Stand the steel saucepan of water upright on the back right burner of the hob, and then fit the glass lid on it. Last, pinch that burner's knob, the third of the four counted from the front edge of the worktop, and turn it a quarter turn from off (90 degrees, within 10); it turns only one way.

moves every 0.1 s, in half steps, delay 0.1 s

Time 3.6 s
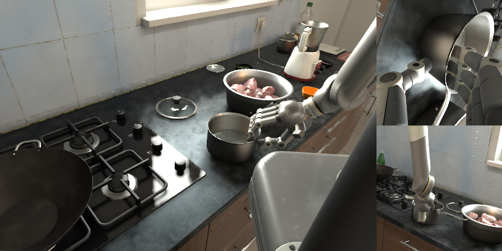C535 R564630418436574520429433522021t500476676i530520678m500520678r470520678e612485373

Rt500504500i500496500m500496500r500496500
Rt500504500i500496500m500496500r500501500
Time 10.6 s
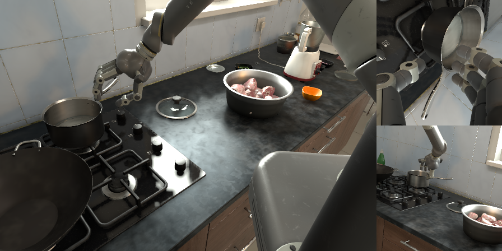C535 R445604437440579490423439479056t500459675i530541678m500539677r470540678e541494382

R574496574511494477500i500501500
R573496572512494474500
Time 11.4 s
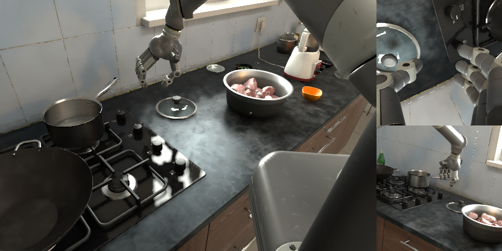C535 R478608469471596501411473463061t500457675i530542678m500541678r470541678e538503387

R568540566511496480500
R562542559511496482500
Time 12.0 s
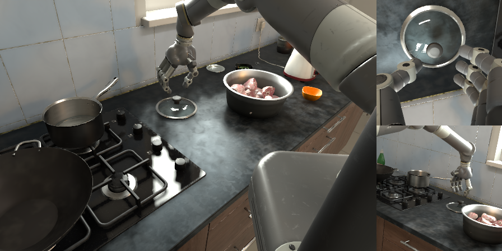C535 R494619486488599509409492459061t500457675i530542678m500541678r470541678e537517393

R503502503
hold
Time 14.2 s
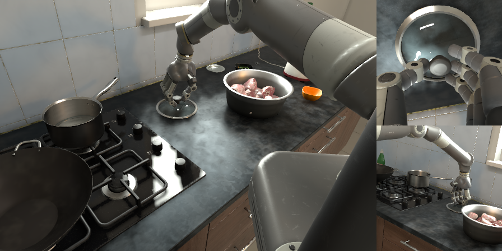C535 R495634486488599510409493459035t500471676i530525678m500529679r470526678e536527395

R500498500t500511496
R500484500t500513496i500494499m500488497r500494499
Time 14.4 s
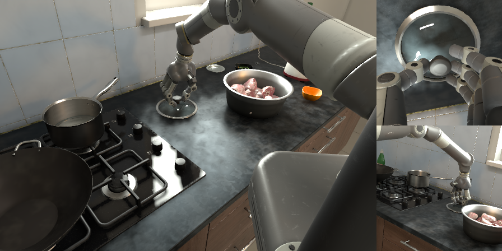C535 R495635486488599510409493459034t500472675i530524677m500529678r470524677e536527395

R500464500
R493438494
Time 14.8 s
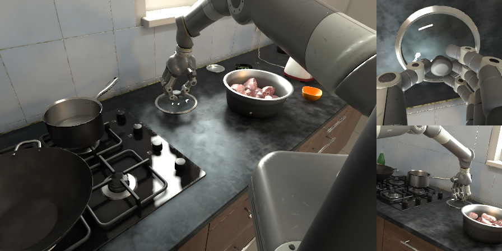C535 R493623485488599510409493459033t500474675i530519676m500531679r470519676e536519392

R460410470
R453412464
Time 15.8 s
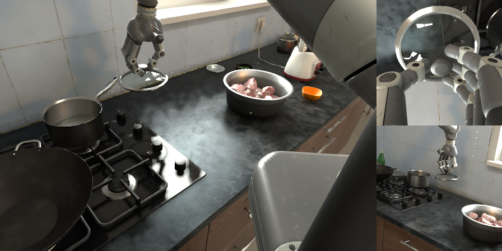C535 R460591459487599508417493445033t500474675i530517676m500530679r470518676e523498375

R419498438500480500500
R419498438500480500500
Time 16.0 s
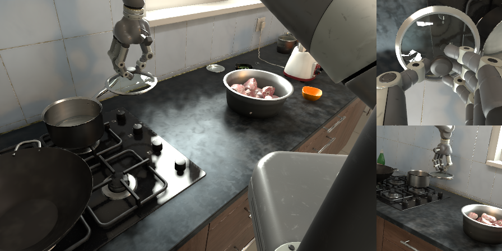C535 R451591452486599507421494439033t500474676i530517676m500531679r470517676e519499372

R418498436498480501500t500512496i500499500m500481495r500499500
R418498436498480501500
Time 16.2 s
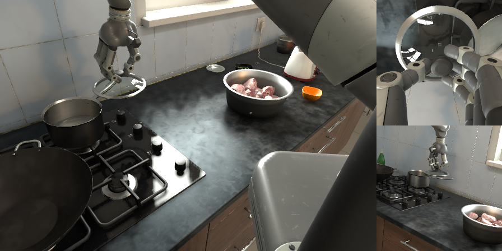C535 R442591445486599506426493433033t500475676i530517676m500531680r470517676e516500370

R419498438500480500500
R419498438501480502500
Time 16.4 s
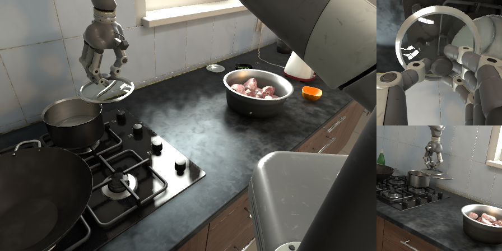C535 R433591438486599504431493428033t500474676i530516676m500531680r470516676e512502367

R421500439501480502500
R428504443498482501500
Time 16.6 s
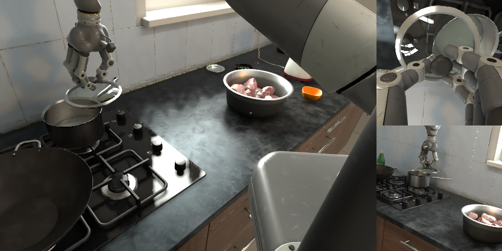C535 R424591432485599504437493422033t500474676i530516676m500531680r470516676e508505365

R438512451500486500500
R457518469501492502500
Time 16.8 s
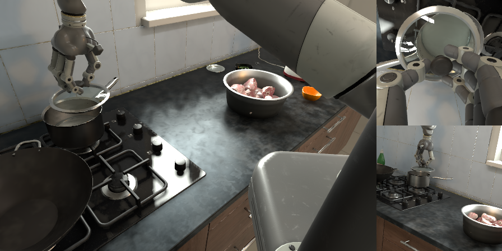C535 R417593426485599503442493419033t500474676i530516676m500531680r470516676e504510364

R476518480
R492510493
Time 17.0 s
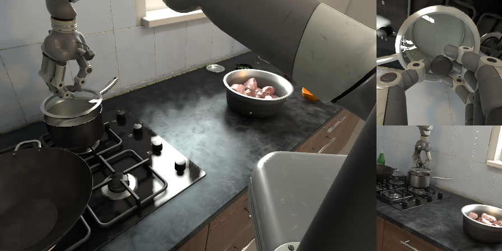C535 R414595424485599502443493418033t500474676i530516676m500531680r470516676e502512363

hold
hold
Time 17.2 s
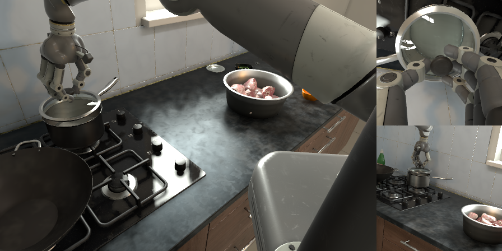C535 R413596424484599502443493418033t500474676i530516676m500531680r470516676e502512363

hold
hold
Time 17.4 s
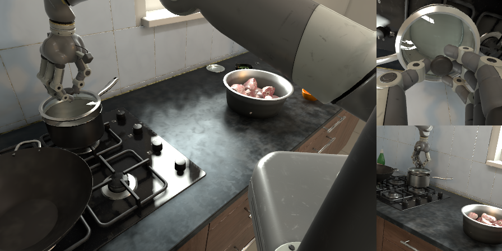C535 R413596424484599502443493418033t500474676i530516676m500531680r470516676e502512363

hold
hold
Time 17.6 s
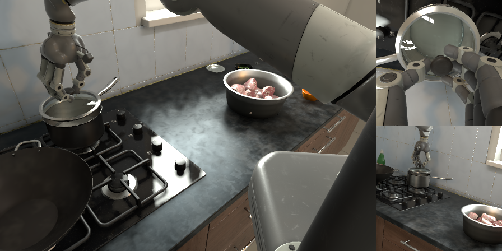C535 R413596424484599502443493418033t500474676i530516676m500531680r470516676e502512363

R502496499
hold
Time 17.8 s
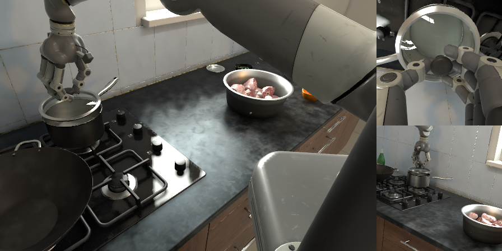C535 R413596424484599502443493418033t500474676i530516676m500531680r470516676e502512363

hold
hold
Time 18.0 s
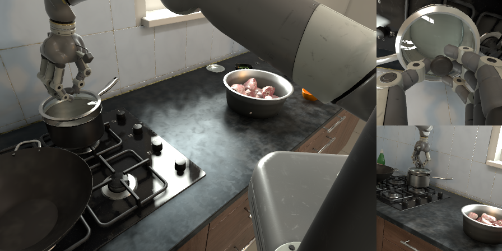C535 R413596424484599502443493418033t500474676i530516676m500531680r470516676e502512363

R502504499497500499500
R504512498495500498500
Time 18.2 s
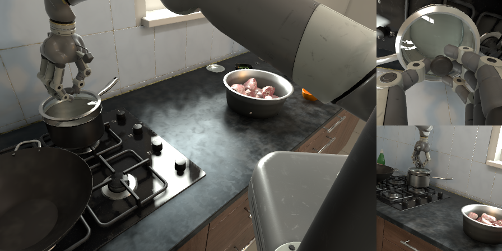C535 R413596423485599502443492418033t500474676i530516676m500531680r470516676e502513363

R503518501
R503518501498500501500
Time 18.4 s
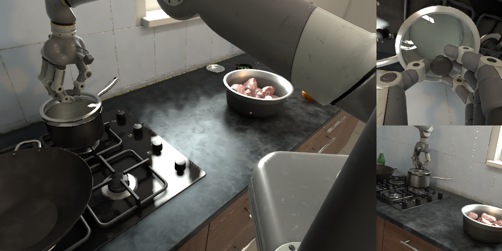C535 R414598424485599500443491419033t500474676i530516676m500531680r470516676e502515364

R502514499
R502512499
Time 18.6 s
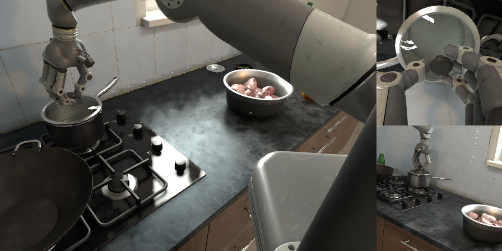C535 R414600423485599500443491419033t500474676i530516676m500531680r470516676e502515364

hold
hold
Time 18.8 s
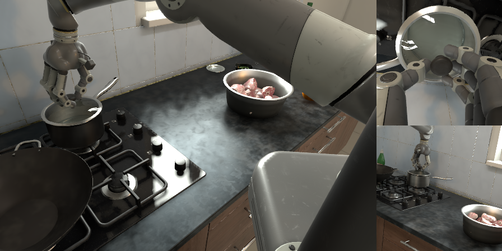C535 R414601423485599500443491419033t500475676i530516676m500531680r470516676e502515364

R502502499
hold
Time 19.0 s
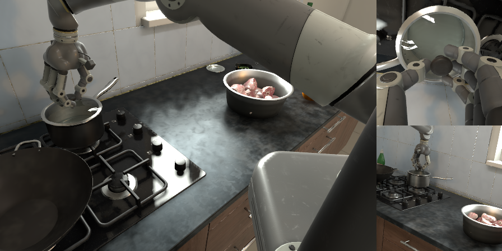C535 R414601423485599500443491419033t500475676i530516676m500531679r470516676e502515364

Rt500509497i500499500m500485496r500499500
Rt500503499i500499500m500495499r500499500
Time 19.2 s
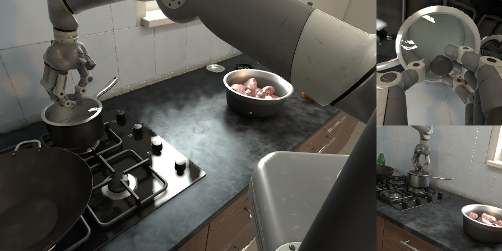C535 R414601423485599500443491419033t500475676i530516676m500531680r470516676e502515364

R500500500t500499500i500501500m500501500r500501500
Rt500498500i500503500m500502500r500503500
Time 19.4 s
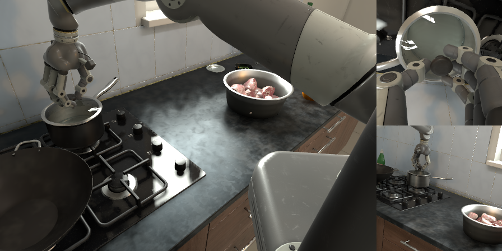C535 R414601423485599500443491419035t500474676i530516676m500532680r470516676e502515364

R500496500t500497500i500505500m500503500r500505500
R500482500t500496500i500505500m500504500r500505500
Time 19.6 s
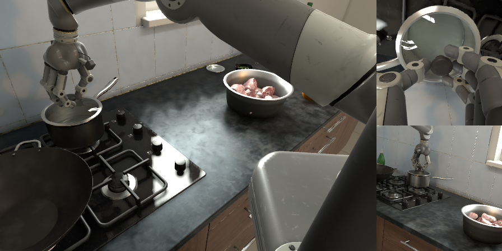C535 R414601423485599500443491419038t500472676i530518676m500533680r470518676e502515364

R505466502500498500500t500488500i500516501m500509499r500516501
R527458510499494498500t500488500i500517502m500507499r500517502
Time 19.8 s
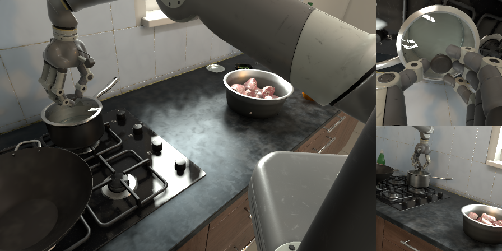C535 R414597424485599500443491418045t500468676i530523676m500537680r470524676e502514364

R550460519500488496500t500491500i500514502m500502499r500514502
R575480529501482493500i500508501m500499499
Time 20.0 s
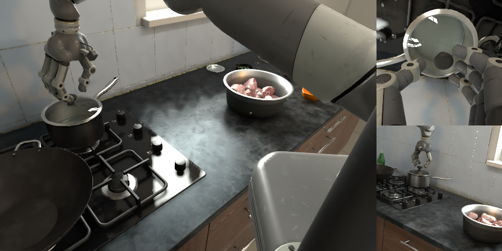C535 R419593426486599499447492416056t500461676i530535678m500540679r470535678e505509365

R590500533502478490500r500503500
R595510535502476490500r500502500e535460510
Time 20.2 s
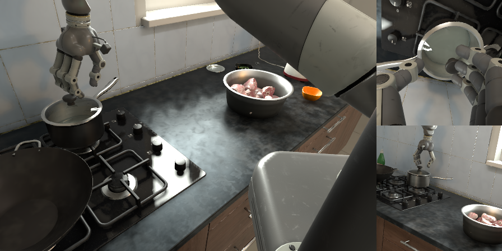C535 R429593429489599499453494412056t500460676i530538678m500539678r470537678e509504367

R595508535500476491500e535464510
R597508535500476491500
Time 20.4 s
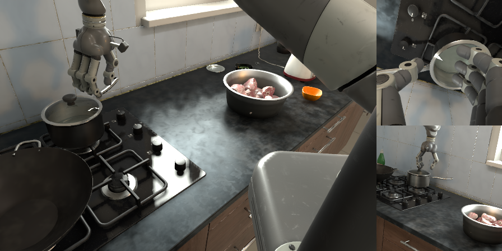C535 R439594433493600499462496408056t500460676i530538678m500539678r470538678e513500368

R595514535502476490500
R588532532502478490500
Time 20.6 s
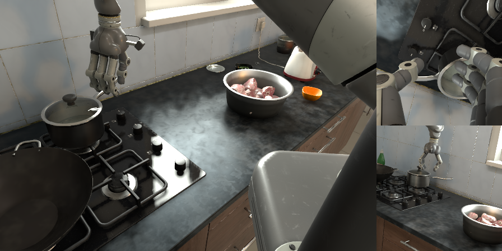C535 R450596437496600499471498404056t500460676i530538678m500539678r470538678e518497369

R574552527501482493500
R548578518502488495500
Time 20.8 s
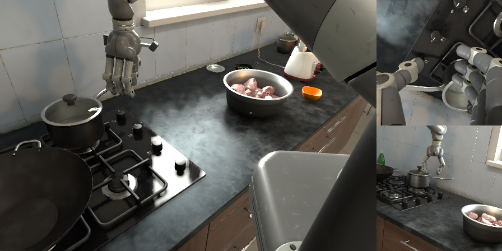C535 R459601441499600499478499403056t500460676i530538678m500539678r470538678e521497372

R521594508501494497500
R500592500
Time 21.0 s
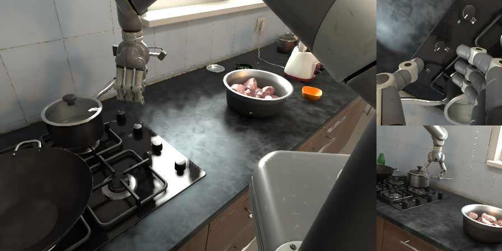C535 R461611442500600500480500402056t500460676i530538678m500539678r470538678e520500374

R495582498
R495560498502500499500
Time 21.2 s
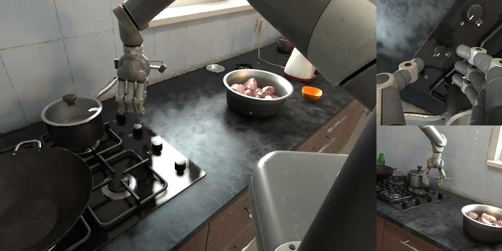C535 R461621442500600499480499402056t500460676i530538678m500539678r470538678e519505376

R497540499
R499518498
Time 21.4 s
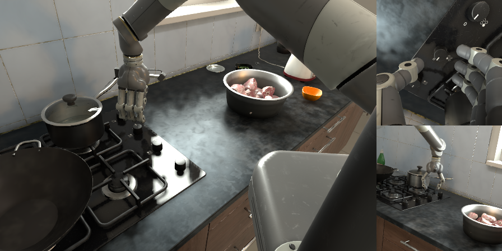C535 R460625441500600500481500402056t500460676i530538678m500539678r470538678e518508377

hold
hold
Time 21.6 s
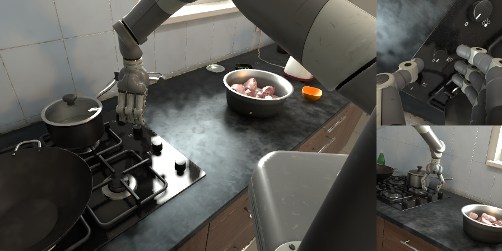C535 R460626441500600500480500402056t500460676i530538678m500539678r470538678e518508377

R500510500t500503500i500497500m500496500r500497500
R498526501t500508498i500496499m500496499r500496499
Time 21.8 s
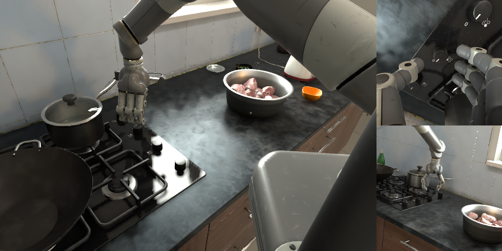C535 R460627441500600500480500402055t500460676i530538678m500538678r470538678e518509377

R497538499t500503500i500497500m500497500r500497500
R497542497t500509498i500495499m500496499r500495499e488526503
